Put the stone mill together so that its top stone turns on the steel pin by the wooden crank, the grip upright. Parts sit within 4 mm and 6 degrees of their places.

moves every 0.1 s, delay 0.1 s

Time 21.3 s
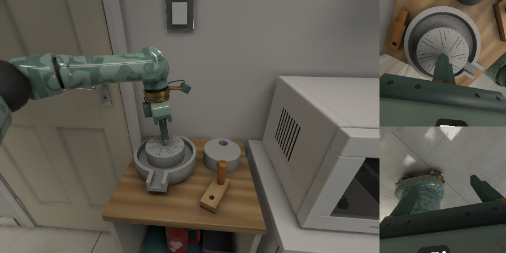C531 R594660247487597481584501446110e544620216 L479581369507600503524501403000e415526325 E532530

hold
hold
hold
hold
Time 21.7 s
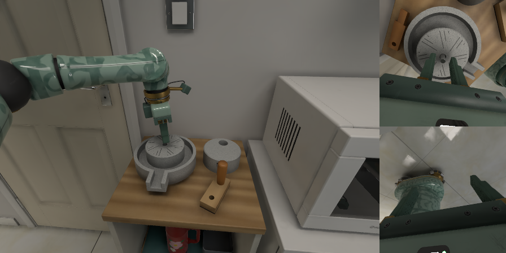C531 R594660247487597481584501446110e544620216 L479581369507600503524501403030e415526325 E532530

hold
hold
hold
hold
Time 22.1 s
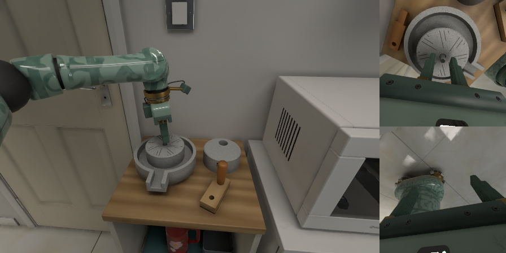C531 R594660247487597481584501446110e544620216 L479581369507600503524501403030e415526325 E532530

hold
hold
L500488499500501500500
L503479499499502500500
L516479498499505501500
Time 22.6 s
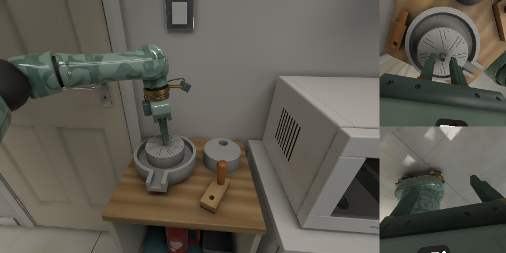C531 R594660247487597481584501446110e544620216 L479580369507600503524501403030e415525325 E532530

L530487499500509502500
L543497499500513502500
L550505498499515502540
L553510497499517502540
